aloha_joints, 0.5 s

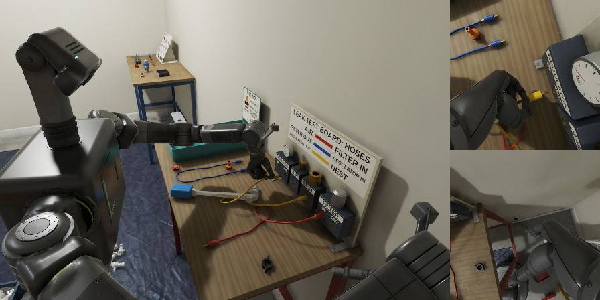R joints 90 50 -73 66 96 -87 56, 571 -305 1053, -30 62 -72, 74 -32 -59, 96, tips 15 -12 123, 21 106 124, 4 106 125, -13 107 122, -28 104 102. L joints 60 38 -52 86 54 -96 152, 583 236 908, 43 -51 -75, 24 -73 64, 0, tips 18 -39 106, 20 -49 107, 7 -46 62, -10 -43 55, -22 -42 50. Torso joints 304. Base. Camera 258 -570 1549, 15 85 -51, 98 -18 0
[1.048, 0.658, -0.899, 1.497, 0.949, -1.669, 2.650, 0.00, 0.018, -0.039, 0.106, 0.020, -0.049, 0.107, 0.007, -0.046, 0.062, -0.010, -0.043, 0.055, -0.022, -0.042, 0.050, 1.570, 0.868, -1.272, 1.152, 1.676, -1.517, 0.978, 1.00, 0.015, -0.012, 0.123, 0.021, 0.106, 0.124, 0.004, 0.106, 0.125, -0.013, 0.107, 0.122, -0.028, 0.104, 0.102, 0.304, 0.000, 0.000, 0.000]

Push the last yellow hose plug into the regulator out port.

[1.069, 0.641, -0.898, 1.469, 0.950, -1.676, 2.638, 0.00, 0.019, -0.049, 0.101, 0.021, -0.041, 0.101, 0.007, -0.045, 0.063, -0.010, -0.043, 0.056, -0.021, -0.042, 0.051, 1.570, 0.868, -1.272, 1.152, 1.676, -1.517, 0.978, 1.00, 0.015, -0.012, 0.123, 0.021, 0.106, 0.124, 0.004, 0.106, 0.125, -0.013, 0.107, 0.122, -0.028, 0.104, 0.102, 0.304, 0.000, 0.000, 0.000]
